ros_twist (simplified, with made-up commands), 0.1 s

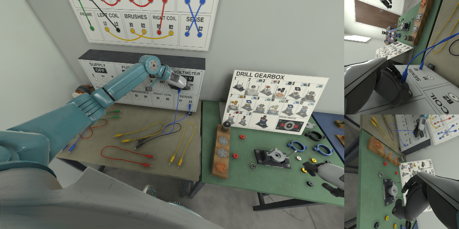R 376 -371 163, 30 -26 -92, 66 75 0, 11, tips 18 28 106, 17 66 108, 6 43 74. L 622 182 185, 58 5 -82, -8 100 0, 8, tips 23 -30 106, 18 -64 108, 6 -44 66. Base. Head 21 51. Camera 109 27 618, 59 23 -77, 36 -93 0

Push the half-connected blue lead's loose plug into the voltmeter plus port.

right_twist: {linear: {x: 0.000, y: 0.000, z: 0.000}, angular: {x: 0.00, y: 0.00, z: 0.00}}
right_gripper: {position: 0.011}
right_thumb: {thumb_x: 0.000, thumb_y: 0.000, thumb_z: 0.000}
right_index: {index_x: 0.000, index_y: 0.000, index_z: 0.000}
right_middle: {middle_x: 0.000, middle_y: 0.000, middle_z: 0.000}
left_twist: {linear: {x: 0.000, y: 0.000, z: 0.000}, angular: {x: 0.00, y: 0.00, z: 0.00}}
left_gripper: {position: 0.012}
left_thumb: {thumb_x: -0.020, thumb_y: 0.001, thumb_z: -0.004}
left_index: {index_x: 0.000, index_y: 0.000, index_z: 0.000}
left_middle: {middle_x: 0.000, middle_y: -0.004, middle_z: 0.016}
cmd_vel: {linear: {x: 0.000, y: 0.000}, angular: {z: 0.00}}
head: {pan: 0.00, tilt: 0.00}
